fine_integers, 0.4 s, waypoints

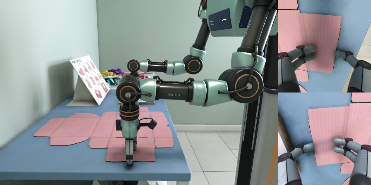R 471 -239 4, 0 13 -99, -1 99 13, 46, tips 0 -34 130, 12 29 130, -12 29 130. L 467 258 4, 0 -13 -99, -1 99 -13, 46, tips 0 33 130, 12 -30 130, -12 -30 130. Base. Camera 434 872 373, 1 -97 -24, -100 -1 0
47116,-23919,425,204,-31347,-2048,4600,0,-3364,12997,1152,2946,13013,-1151,2946,13013,46666,25835,447,136,-31294,2074,4596,0,3326,13016,1152,-2980,13018,-1151,-2980,13018,0,0,0

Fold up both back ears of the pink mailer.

47094,-23708,1391,78,-31335,-2228,3028,0,-2746,13009,1151,2950,13052,-1151,2950,13052,46620,25710,1478,115,-31370,2240,3144,0,2847,12985,1152,-3023,13022,-1151,-3023,13022,33,51,-1
